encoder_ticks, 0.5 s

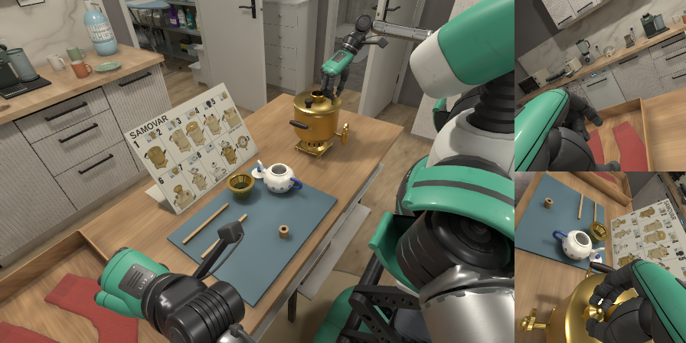R joints 124 84 -109 99 124 -76 -54, 443 -351 248, -1 1 -100, 39 92 0, 14, tips 15 32 124, 24 61 125, 6 61 125, -10 43 56, -22 42 51. L joints 107 125 -93 132 71 -36 34, 413 455 280, 49 -10 -86, -85 -25 -46, 32, tips 16 -14 124, 15 -79 126, 6 -44 74, -10 -40 66, -21 -39 60. Torso joints 267. Base. Camera 95 520 699, 48 -59 -65, -80 -59 -6
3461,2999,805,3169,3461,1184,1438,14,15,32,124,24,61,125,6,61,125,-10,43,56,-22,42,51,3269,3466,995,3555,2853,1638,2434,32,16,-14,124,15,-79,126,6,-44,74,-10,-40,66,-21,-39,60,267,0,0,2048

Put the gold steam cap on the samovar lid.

3451,2996,801,3169,3461,1191,1437,0,17,51,118,22,51,121,6,52,121,-10,43,56,-21,41,52,3269,3467,995,3555,2853,1638,2434,32,16,-14,124,15,-79,126,6,-44,74,-10,-40,65,-21,-39,59,267,0,0,2048
